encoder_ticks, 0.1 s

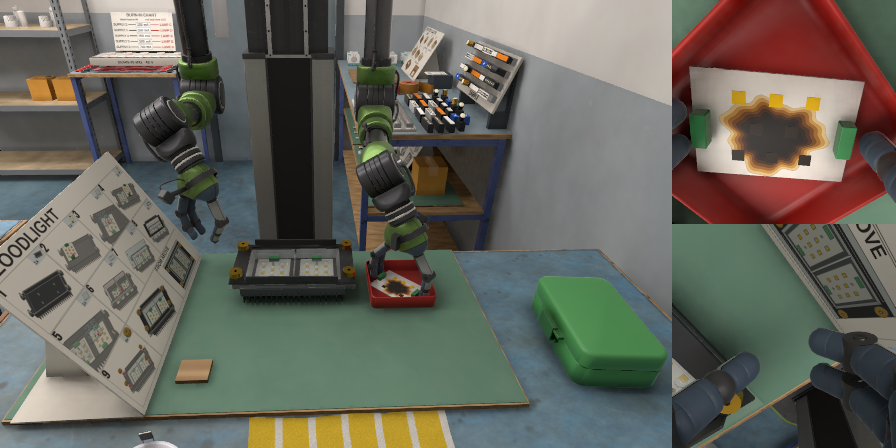R joints 0 -15 116 34 -80 122, 401 -161 878, -1 0 -100, -52 -85 1, 29, tips 0 -23 145, 12 23 147, -12 23 147. L joints -5 -6 93 -33 -64 -123, 469 245 793, -1 1 -100, 71 70 -1, 101, tips 0 54 146, 12 -64 146, -12 -64 146. Torso joints 702. Base. Camera 1183 70 1347, -87 4 -50, 5 100 1
2048,1879,3370,2430,1138,3435,29,0,-23,145,12,23,147,-12,23,147,1996,1985,3111,1671,1319,651,101,0,54,146,12,-64,146,-12,-64,146,702,0,0,2048

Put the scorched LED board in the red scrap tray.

2048,1879,3369,2430,1138,3435,29,0,-24,146,12,23,147,-12,23,147,1996,1985,3111,1672,1319,651,103,0,56,145,12,-64,146,-12,-64,146,702,0,0,2048
